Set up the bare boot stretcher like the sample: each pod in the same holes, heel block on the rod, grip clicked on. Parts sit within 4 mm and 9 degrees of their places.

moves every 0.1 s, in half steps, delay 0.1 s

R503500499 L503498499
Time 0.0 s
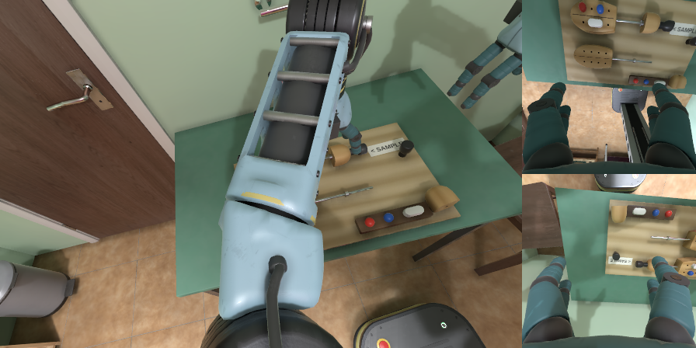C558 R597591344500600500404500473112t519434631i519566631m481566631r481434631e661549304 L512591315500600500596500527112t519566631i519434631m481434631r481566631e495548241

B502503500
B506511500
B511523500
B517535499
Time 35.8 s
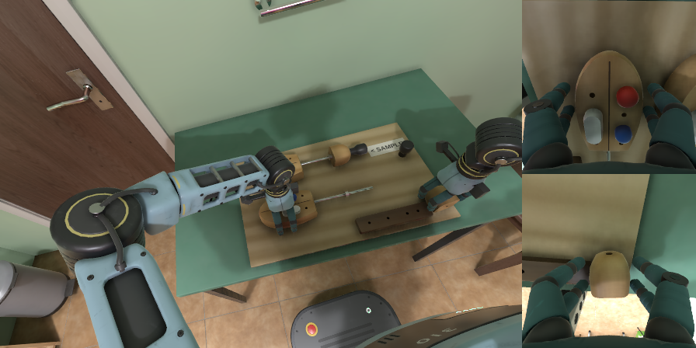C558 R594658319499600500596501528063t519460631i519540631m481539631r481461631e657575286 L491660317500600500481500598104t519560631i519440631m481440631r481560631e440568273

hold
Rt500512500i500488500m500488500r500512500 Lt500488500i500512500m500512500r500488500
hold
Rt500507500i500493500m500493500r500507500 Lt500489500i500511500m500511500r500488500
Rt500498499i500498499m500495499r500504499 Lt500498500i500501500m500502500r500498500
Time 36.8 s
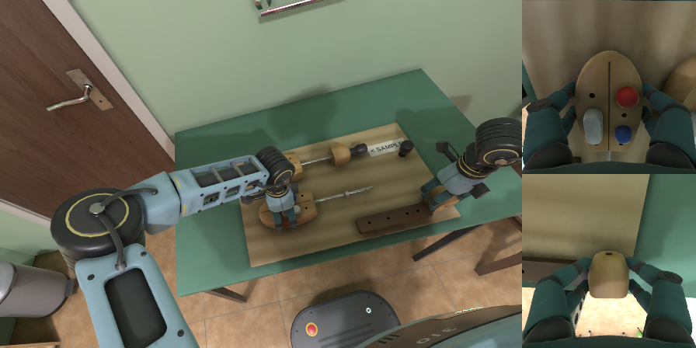C558 R594658319499600500596501528043t519470630i519529631m481533631r481466631e657575286 L491660317500600500481500598079t519547631i519453632m481450631r481551631e440568273

R499490497 Li500523499
R501480498t500510498
R501472498i500482495
R496462499501506498500
R489454501501516498500
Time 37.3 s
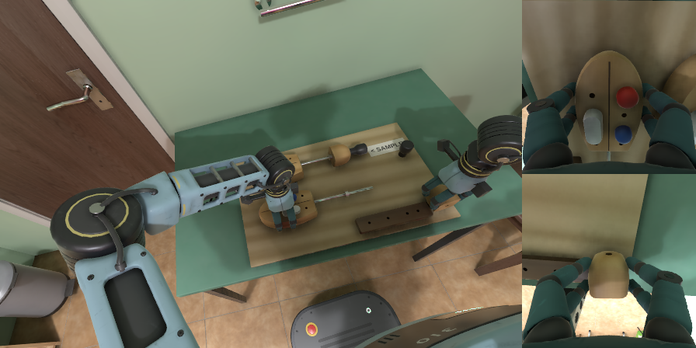C558 R594656319499600500596501528043t519470630i519529631m481533631r481466631e658575285 L491660317500600500481500598079t519547631i519452632m481450631r481551631e440568273

R479458506500532500500
R467472511500550500500e483488535
R457488516500566500500
R452498519500574500500
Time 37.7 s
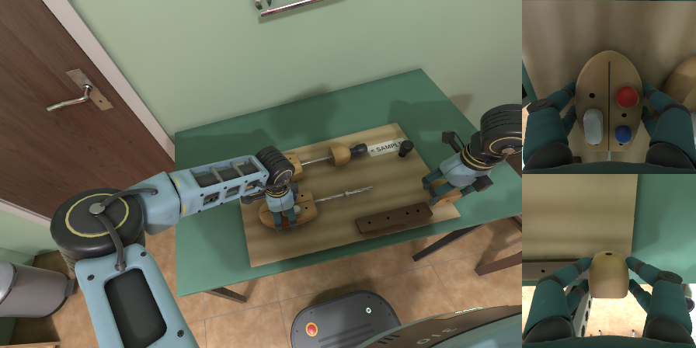C558 R591649320500600500599500515043t519470630i519529631m481533631r481466631e657574286 L491660317500600500481500598079t519547631i519452632m481450631r481551631e440568273

R450502518500578500500
R448504518500580500500
R448504518500582500500
R448504519500582500500
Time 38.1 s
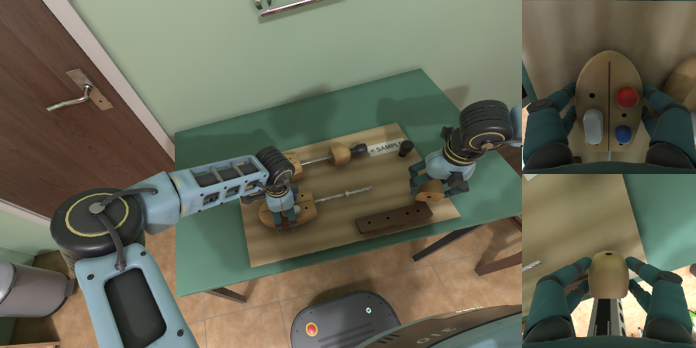C558 R584650323500600500597500474043t519470630i519529631m481533631r481466631e651573294 L491660317500600500481500598079t519547631i519452632m481450631r481551631e440568273

R448504519500582500500e456500547
R448504519502582501500e455498545
R448504519502582501500
R448504519502580501500
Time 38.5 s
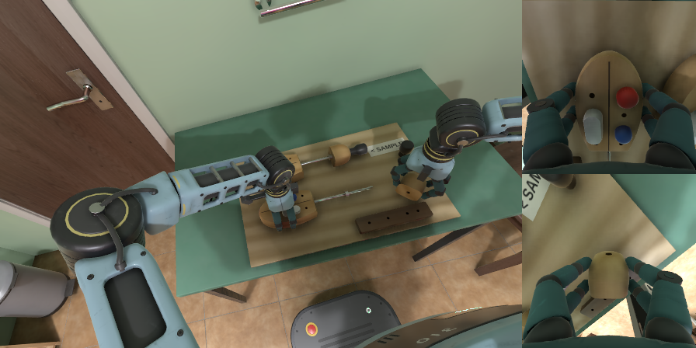C558 R576651326500600500576499435043t519470630i519529631m481533631r481466631e645573302 L491660317500600500481500598079t519547631i519452632m481450631r481551631e440568273

R450504518500578500500
R452504519500576500500
R458510514500566500500
R467522511502550501500
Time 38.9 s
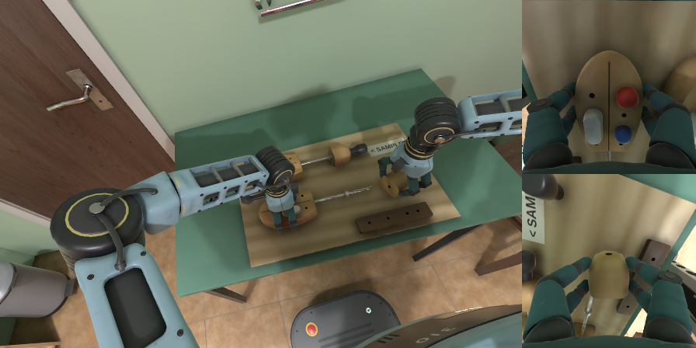C558 R568652330500600500542500409043t519470630i519529631m481533631r481466631e638574308 L491660317500600500481500598079t519547631i519452632m481450631r481551631e440568273

R479528506502532501500
R491526501
R496518499
hold
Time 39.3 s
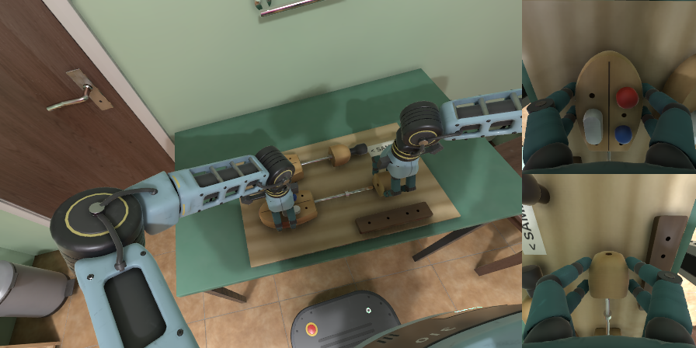C558 R564655331500600500520500402043t519470630i519529631m481533631r481466631e633576310 L491660317500600500481500598079t519547631i519452632m481450631r481551631e440568273

hold
hold
hold
R498502499
R498504499500498500500
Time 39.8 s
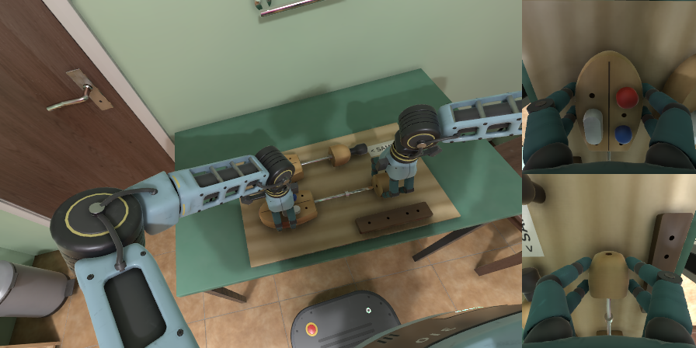C558 R564657331500600500520500402043t519470630i519529631m481533631r481466631e633577310 L491660317500600500481500598079t519547631i519452632m481450631r481551631e440568273

R492504498
R487502496
R483500495
R480498496
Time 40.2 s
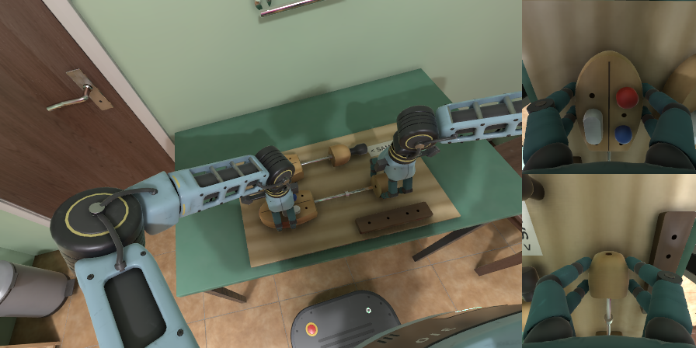C558 R563658331500600500520500402043t519470630i519529631m481533631r481466631e632577311 L491660317500600500481500598079t519547631i519452632m481450631r481551631e440568273

R473498494
R463498491
R453498490e461502519
R445498487e454502521
